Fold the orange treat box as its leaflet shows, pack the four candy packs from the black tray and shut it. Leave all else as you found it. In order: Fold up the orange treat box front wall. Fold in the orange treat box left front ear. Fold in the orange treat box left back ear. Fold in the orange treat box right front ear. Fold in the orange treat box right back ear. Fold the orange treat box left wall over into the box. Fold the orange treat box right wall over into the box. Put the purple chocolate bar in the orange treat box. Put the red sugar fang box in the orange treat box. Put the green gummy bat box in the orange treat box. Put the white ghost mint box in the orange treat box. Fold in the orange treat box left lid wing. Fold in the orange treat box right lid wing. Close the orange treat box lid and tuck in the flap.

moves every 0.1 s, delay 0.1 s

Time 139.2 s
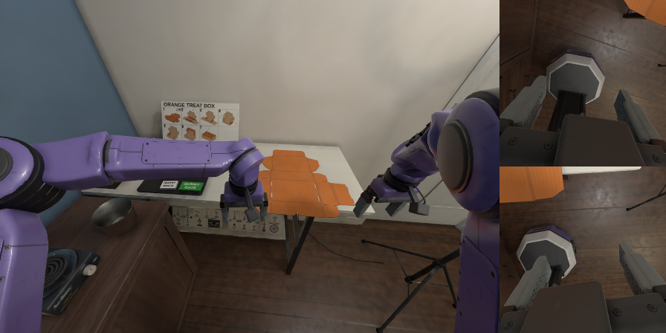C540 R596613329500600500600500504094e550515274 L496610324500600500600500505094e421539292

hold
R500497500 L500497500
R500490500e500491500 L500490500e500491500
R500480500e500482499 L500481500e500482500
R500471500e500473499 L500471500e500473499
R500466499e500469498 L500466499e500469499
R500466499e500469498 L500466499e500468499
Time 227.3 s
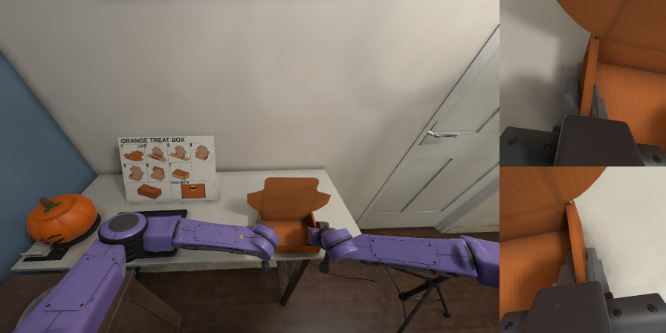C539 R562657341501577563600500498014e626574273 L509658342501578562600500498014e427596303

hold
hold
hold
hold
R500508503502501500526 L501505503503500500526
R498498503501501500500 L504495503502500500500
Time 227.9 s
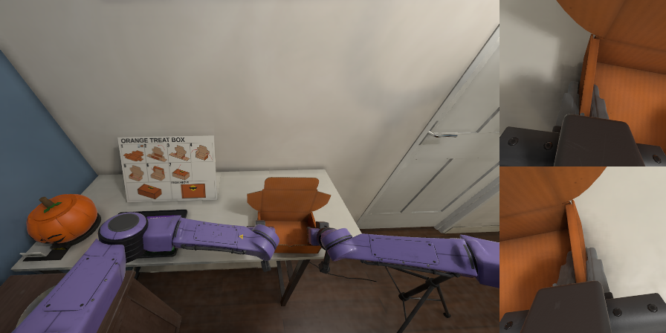C539 R562657341501578563600500498014e626574273 L509658342501578562600500498014e427596303

R497475501496501500500 L505472500497500500500e500487503
R497448498491500500510e507487483 L504447497490501500537e497475505
R501426494486498499500e510482474 L496430493485505502500e487465504
R505418489482493498500e511484470 L484430490482512504500e476463500
R512426489481482496500 L469448491483523507500e461476494
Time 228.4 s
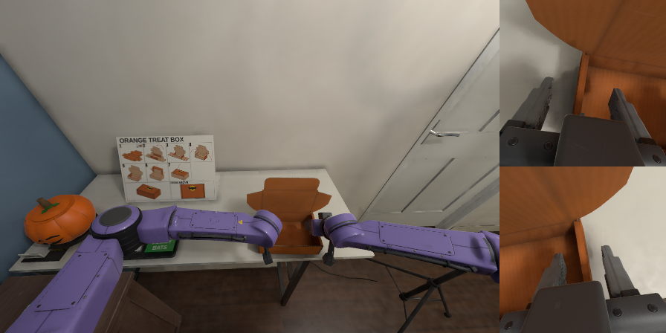C540 R562644339502584554600499498050e627570268 L509644340501584554600501497077e426591302

R518438492482470493500 L455469495484532509500e450488487
R525448495482462492500 L442487499486539511500e438500478
R530452496483457491500 L431496501487543511500e435505471
R534453496484456490500 L421498504489542510500e435504465
R536453495484455490500 L413499507490539509500e439504461
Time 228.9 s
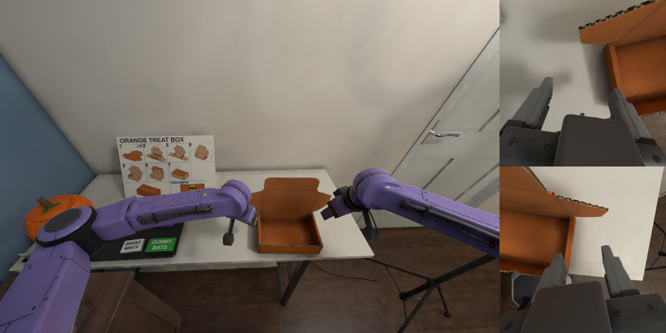C540 R570621336494594532593493537050e631569258 L491633338508594534589508454077e408586298

R537453496484455490500 L408499511491535509500e443502458
R538452496484455490500 L406499514491532508500e450500458
R539452497484456490500 L405498515492530508500e458499460
R538454497485458490500 L404498515492529507500e465498463
R528465498488468493500 L404497514493528507500e472496468
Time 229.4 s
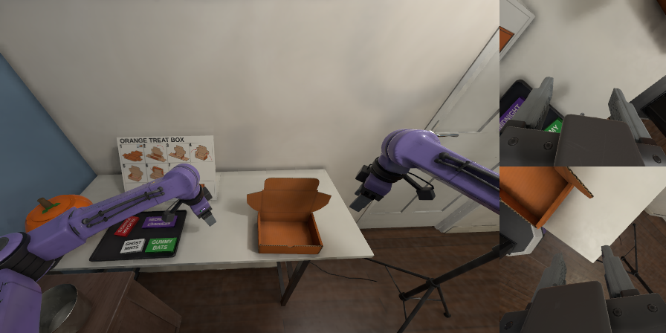C540 R585604335496599509556495582050e630564259 L457633343510598518559509420077e387587283

R517479498 L403498514493528507500e477494472
L404497514493528508500e483495478
L404497515493528508500e488495484
R501499500 L404497515493528508500e493498490
L408497514493527507500e497499496
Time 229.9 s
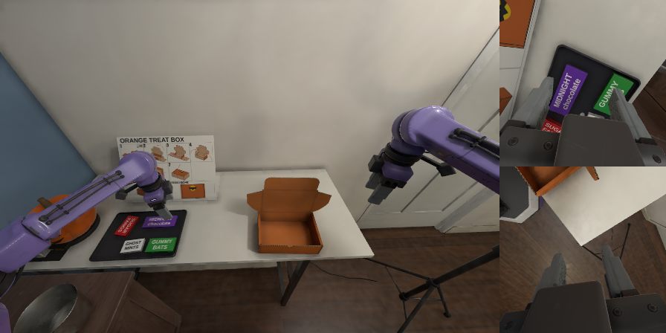C540 R590597335499600500537500593050e628560261 L422632349505600506525505403077e379585273

L431498510495520505500
hold
L482500502499505502500
hold
hold
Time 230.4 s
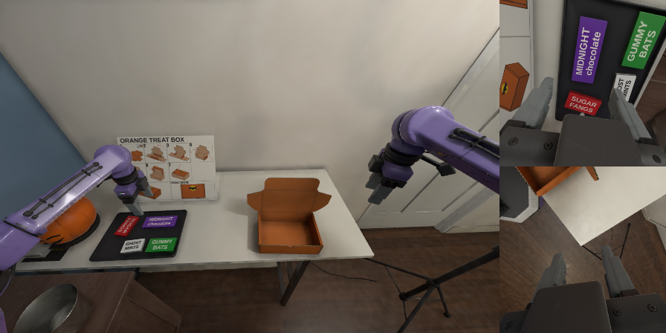C540 R591597335500600500536500593050e628560262 L401631351501600500504500400077e378585271

hold
hold
hold
R500500499
R500499498
hold
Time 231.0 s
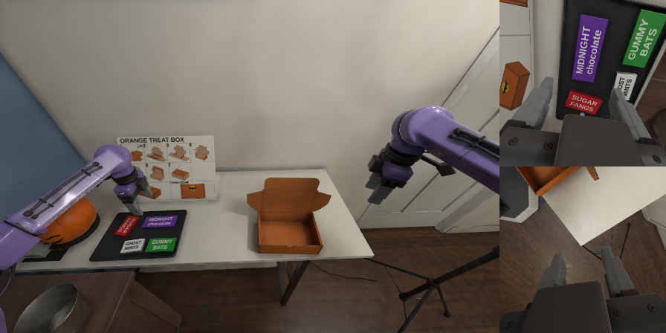C540 R590597335500600500536500593050e628560262 L400631352500600500504500400077e378585271

hold
hold
hold
L509523498500500500489
L516546496500499500500
L519568495e503523498
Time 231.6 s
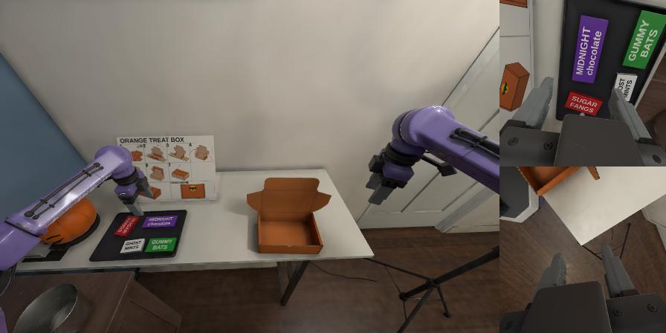C540 R590597334499600500536500593050e628560261 L401633352500600500504500400077e378585271

L516575495e505526500
R500500500 L511564497e505523500
L506547498e504517500
L502528499
L501515499
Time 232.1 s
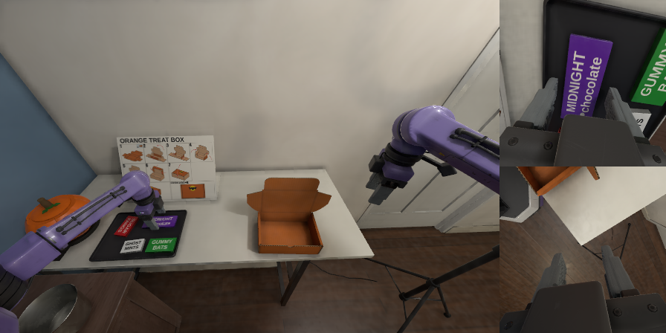C540 R590597334500600500536500593050e628560261 L406656350500600499504499400066e379593271

hold
L500503500500500500478
L500502500
hold
hold
hold
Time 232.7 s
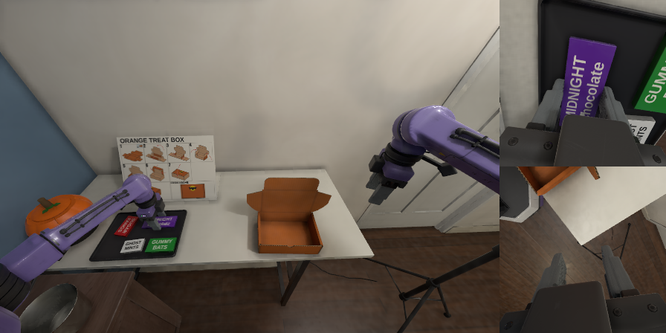C539 R590597334499600500536500593050e628560261 L406659350500600500505500400049e380594271

hold
L505473500
L512446499
L526424497e498474506
L540422493e502476510
L560439487500501500500e508483516
L576461483499502500500e515489523
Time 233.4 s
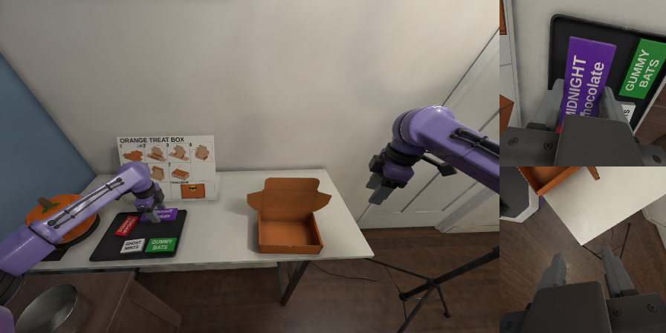C540 R591597334500600500536500593050e628560261 L412642349500600500505500400049e379588272

L588481479e520493527
L593493477499502500500e526498531
L596497476500502500500e531497534
L596499476500503500500e538499537
L597499476e545498539
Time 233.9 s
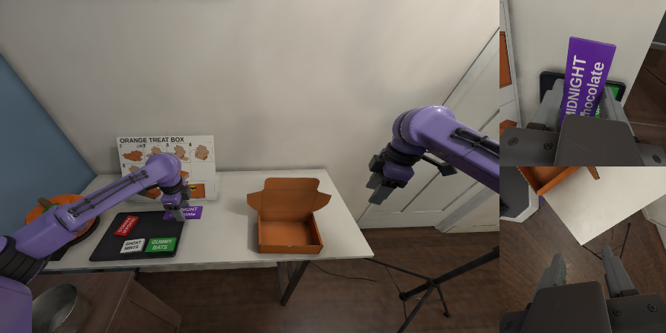C540 R590597334500600500536500593050e628560261 L443633343500600500503500400049e386585282

L596499478500502500500e553498540
L597499481500502500500e560497539
L597499485e568497537
L598500489e575497533
L599500492500501499500e580497527
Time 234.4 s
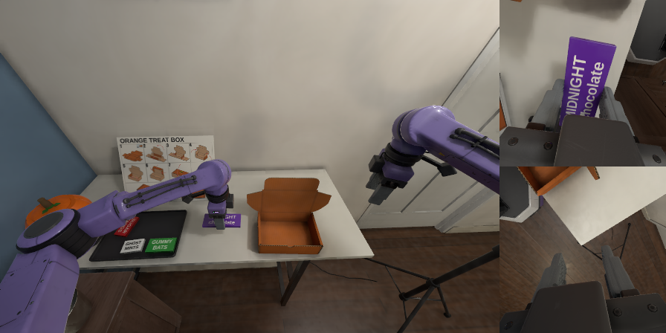C540 R590597334500600500536500593050e628560261 L479633335499600500500500400049e406584297

L599500494e585498520
L598502495501501499500e588499512
L592515497501501499500e587505504
L581533498e579515496
L558557500e558531490
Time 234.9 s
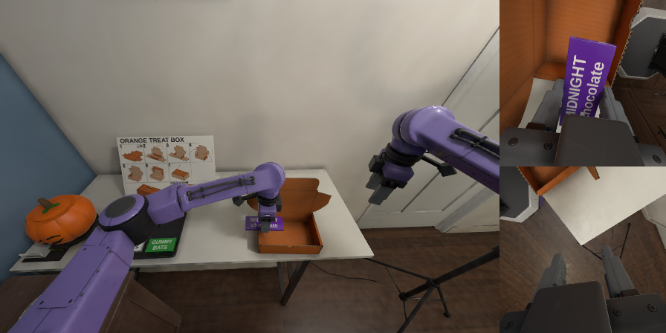C540 R590597334500600500536500593050e628560261 L516634333499600499499499400049e438583305

L534572502e536539488
L514568502e519536490
L504551502e507527492
L500530501
L499516501
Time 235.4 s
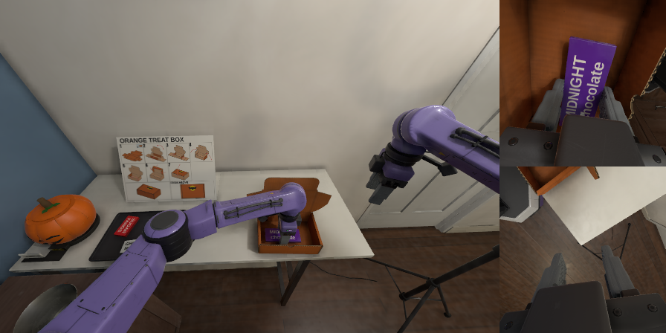C540 R590597334500600500536500593050e628560261 L531655333499600499498499400049e454594301

hold
L499504500500500500511
hold
hold
hold
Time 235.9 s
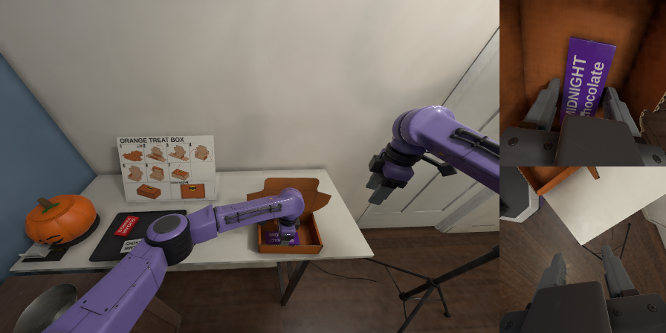C540 R590597334499600500536500593050e628560261 L531660333500600500498500400060e454597301

L500500500
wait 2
L497472500
L492444499e487473509
L478424498500498499500e471463513
L461424496500495500500e456461512
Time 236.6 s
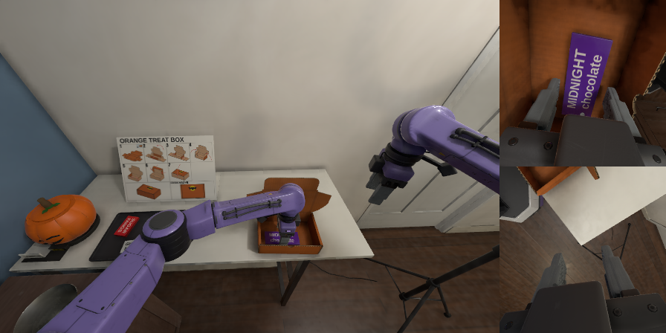C540 R590597334499600500536500593050e628560261 L530651333500600500498500400060e453594302

L439444495500490500500e435468508
L421465494500486501527e421479501
L409483494499483501500e413486493
L403492493499482501500e409493483
L401496493499481501500e410495474
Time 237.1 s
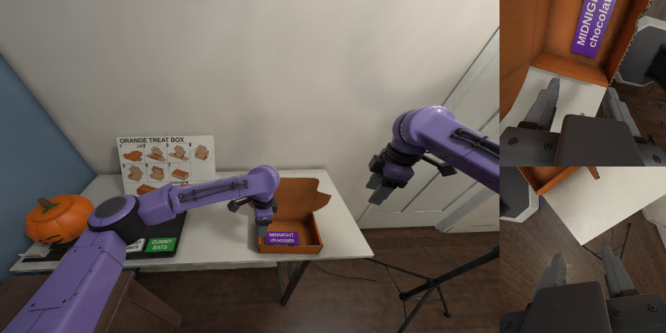C540 R590597334499600500536500593050e628560261 L506634332500600501513501401060e430583304

L401498492499481500500e414496466
L401499494499481500500e418497458
L400499496498481501500e424496452
L400498500498478501500e432494448
L400499504499473501500e441494446
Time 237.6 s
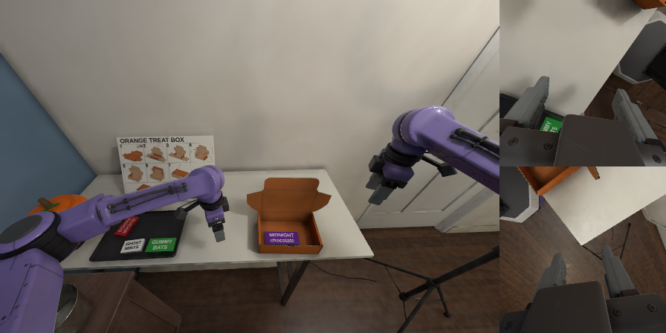C540 R590597334499600500536500593050e628560261 L473633330501600501534501406087e397582292

L401498508499470501500e449494446
L401498511499468501500e458495448
L401498513499468501500e465496450
L401498514499468501500e471497453
L401499513500468501500e477497458
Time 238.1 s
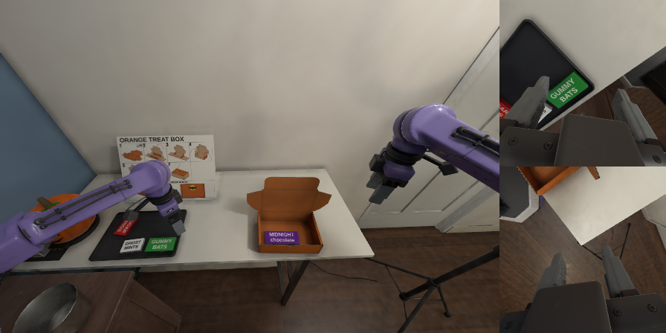C540 R591596334499600500536500593050e628560261 L436631333501600500565500424087e378579272

L401499513500468501500e482496464
L401499513500468501500e487497471
L402498513500468501500e491497479
L402498514500468500500e495499487
L406498513500469500500e497499493
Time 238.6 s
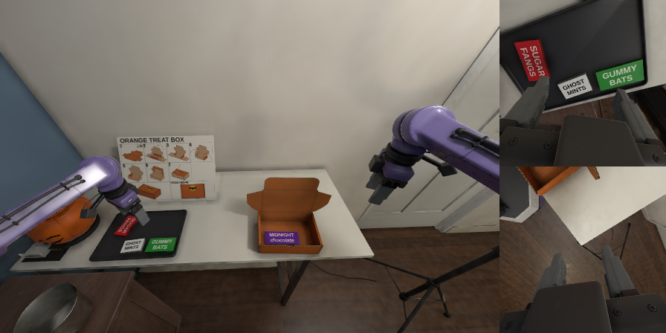C540 R590597334499600500536500593050e628560261 L396631338500600500592500461087e371579259

L430499509500477500500
L458499505500486501500
hold
hold
hold
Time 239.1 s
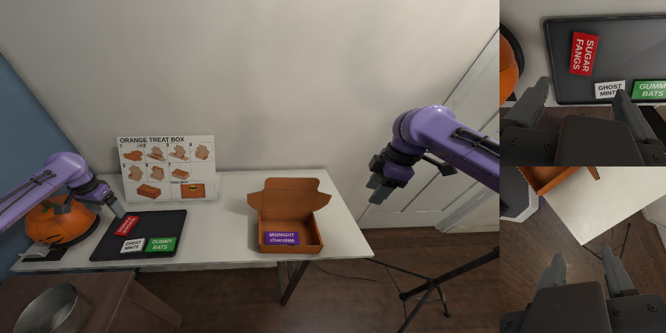C540 R591596334500600500536500593050e629560261 L375631341501600499599499484087e371578258

hold
L500524506500500500477
L500547511500499500500
L501569513
L501575513e509522516
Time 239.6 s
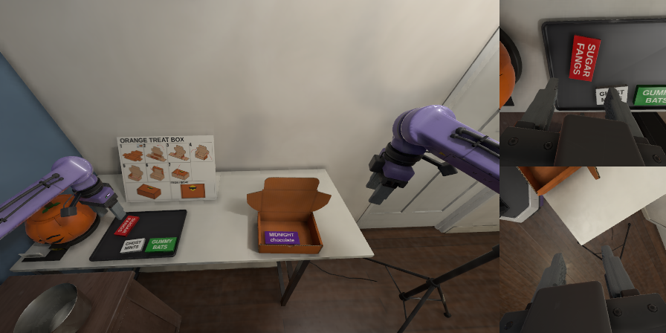C539 R590596334499600500536500593050e628560262 L375638343500600499599500485064e371579259

L501564508501499500500
L500547504
L500529501
L500515500
hold
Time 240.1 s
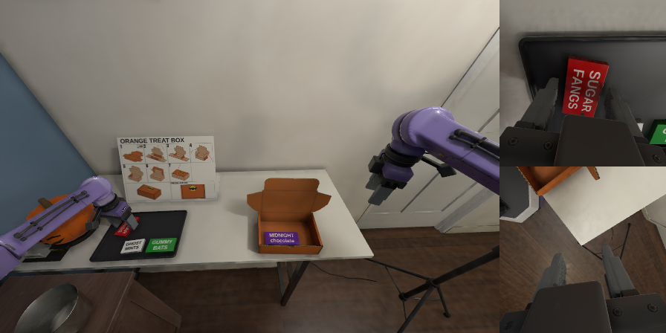C540 R590597334499600500536500593050e629560261 L375658345500600499599500486064e374586264

L500503500500500500478
hold
L500501500
hold
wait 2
L506472500
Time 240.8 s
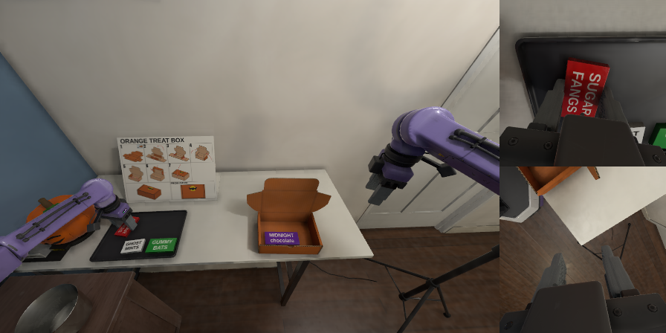C540 R590597334499600500536500593050e628560261 L375660346500600500599500486047e374587264

L512445500
L525424498501502500500
L539423494500505500500e496482495
L557441491500516500500
L572462488499527500500
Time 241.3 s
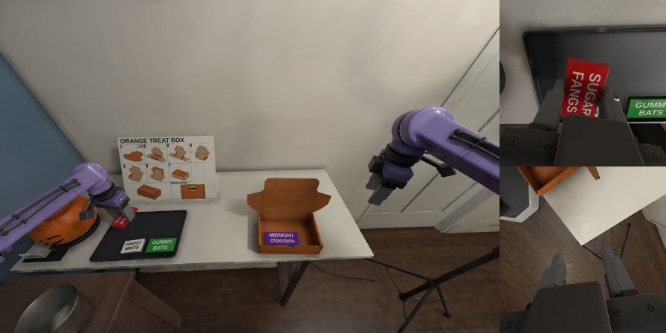C539 R590597334500600500536500593050e628560261 L382640345500600501599500484047e372581262

L584481486499536500500
L592492484499539500500
L596497483499539500500e512503523
L599499482500539500500e516505529
L599499482500539500500e522506536
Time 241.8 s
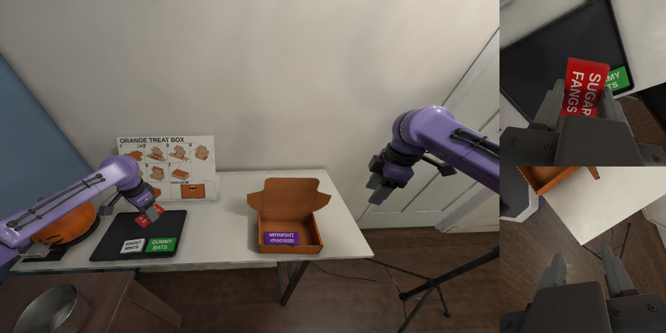C540 R590597334500600500536500593050e628560261 L414633340499600500582500443047e374579265

L599500482500539499500e527505540
L598500482499539499500e533504544
L598500483499538499500e540504547
L598500485500534499500e548503549
L599500489500529499500e557502550
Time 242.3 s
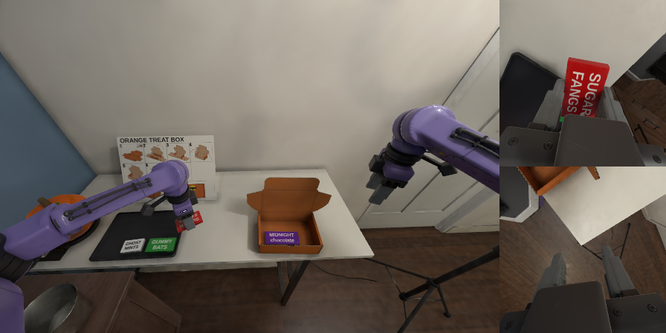C540 R590596334500600500536500593050e628560261 L451633334500600499544500410047e384581280

L599500493501523499500e564501548
L599499496500518499500e573503545
L599499499501515499500e580502540
L600499500501513499500e585503533
L600500500501513499500e588502525
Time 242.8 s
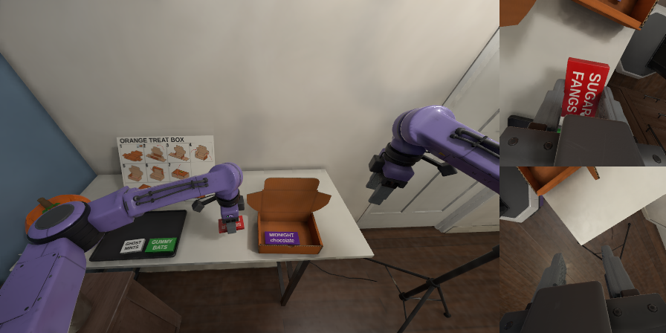C540 R590597334500600500536500593050e628560261 L488633332499600499517499401047e408582298

L599501500501512499500e592502517
L595511500501512499500e592508508
L587525501501511499500e587516499
L565549503501508499500e566529492
L541567504e545538489
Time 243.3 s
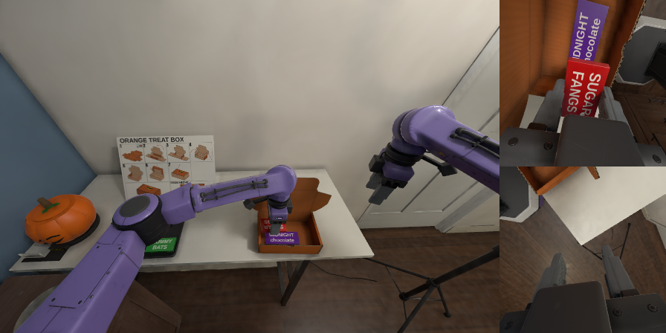C540 R590597334500600500536500593050e628560261 L520635332499600499502499400047e442583305

L519565504e523535490
L507550503e510528492
L501530502e504515496
L499516501e500508498
hold
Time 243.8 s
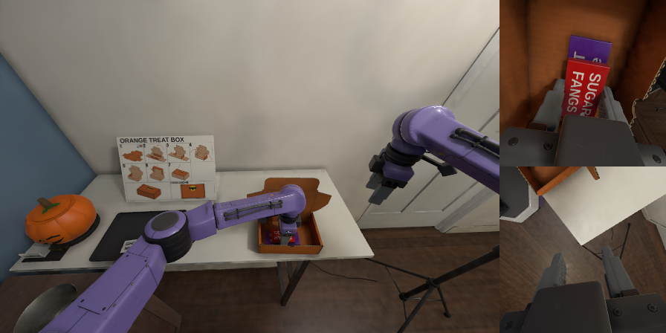C540 R590597334500600500536500593050e628560261 L531656333500600500498500400047e454594301

L499503501500500500511
hold
L499501501
hold
hold
hold
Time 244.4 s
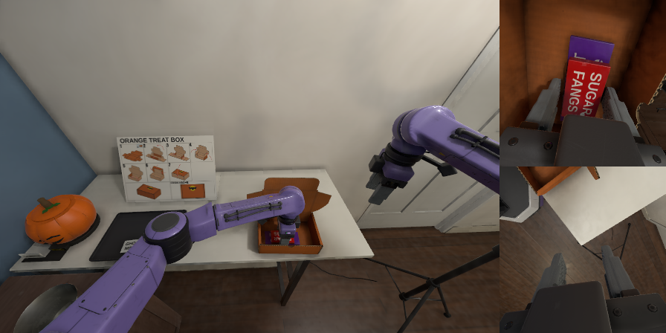C540 R590597334499600500536500593050e628560261 L531657333500600500498500400058e454595301

L497474500
L492448499e488474508
L477430498e470465511
L461431495e455467510
L440449492e437474507
L425469489500500501518e425483501
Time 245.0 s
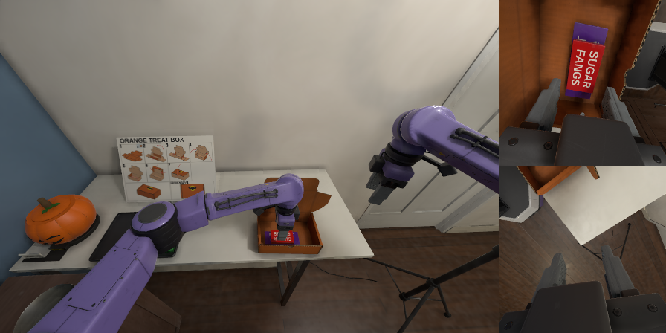C540 R590597334499600500536500593050e628560261 L526641333500600500498500400058e447587304

L414485487499499501500e416492493
L410493485e412497484
L408496485e414500476
L408497486499499501500e416499468
L407497490e421501461
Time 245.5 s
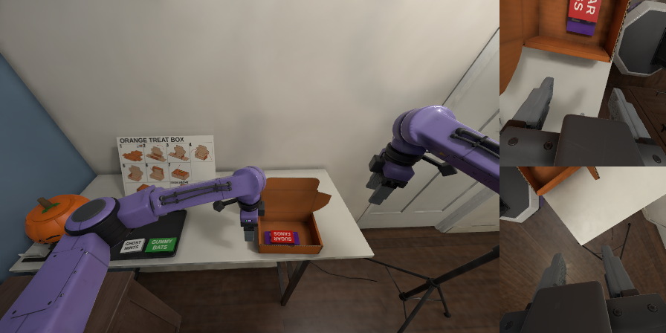C540 R590597334499600500536500593050e628560261 L497633329501600501499501400076e417583301

L407497493e426499455
L407497496499499501500e431500449
L407497498e437499445
L407496500499498501500e445498443
L406496501e452495442
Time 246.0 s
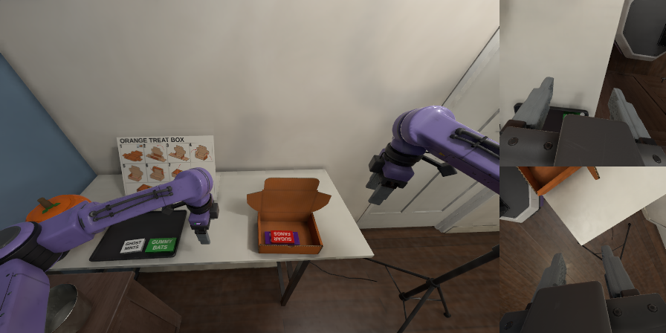C540 R590597334499600500536500593050e628560261 L462632326501600501500501400076e389584285

L406496501e458496440
L406497501499499501500e465496442
L406496501
L411497501500499501500
L433497500
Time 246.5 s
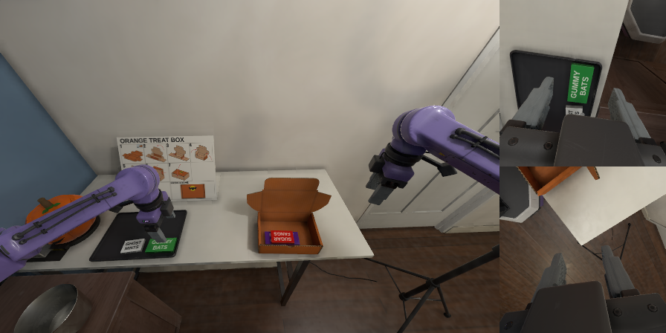C540 R590597334499600500536500593050e628560261 L428630327501600500502500400076e373582263

L460498499500499501500
hold
hold
hold
hold
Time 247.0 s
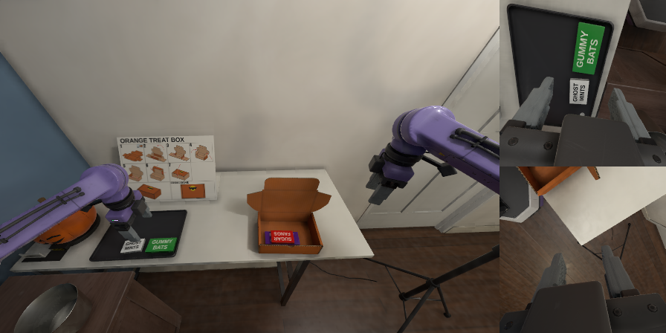C540 R590597334499600500536500593050e628560261 L411630327500600500503500400076e369580254

L509523499500499500490
L519546497
L523569496
L520575497e505522508
L513565497
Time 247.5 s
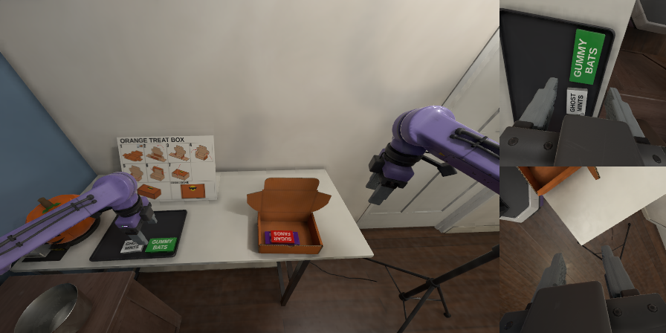C539 R590597334500600500536500593050e628560261 L415639326500600500504500400066e370583256

L507548498
L503528499
L501515499
hold
L500503500500500500478
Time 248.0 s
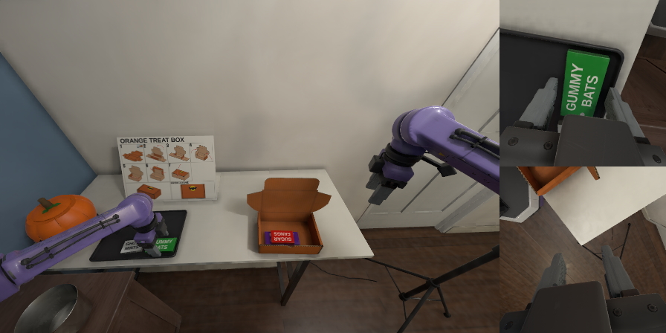C540 R590597334499600500536500593050e628560261 L418658326500600500504500400066e371588258

hold
hold
hold
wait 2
L505474500
L513448500
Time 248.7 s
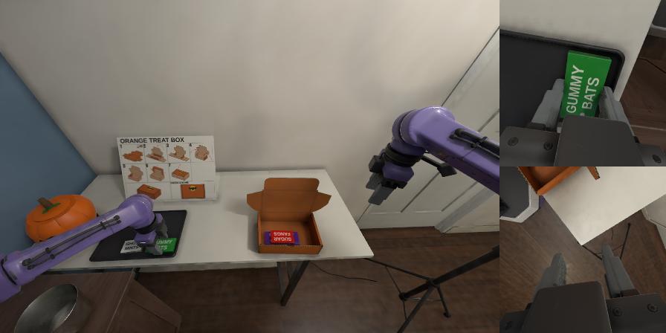C540 R590597334499600500536500593050e628560261 L418658326500600500504500400049e371589258

L527428500e502485511
L542427498
L561444498500501500500
L576465498500502500500
L587483498e536501558
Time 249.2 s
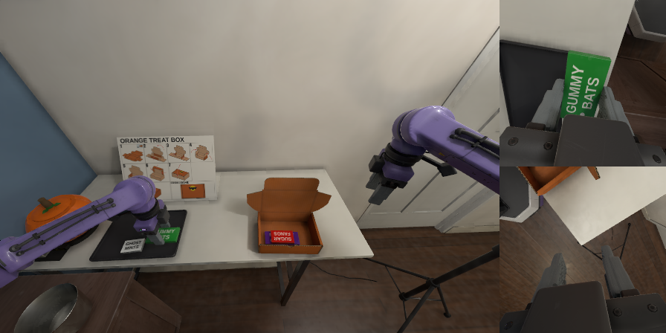C539 R590597334500600500536500593050e628560262 L428637326500600500504500400049e373584263

L592493497500502500500e544502561
L595497497500502500500e551502561
L595498497500502499500e558501558
L595499498500502499500e566500555
L595499501500502499500e572498550
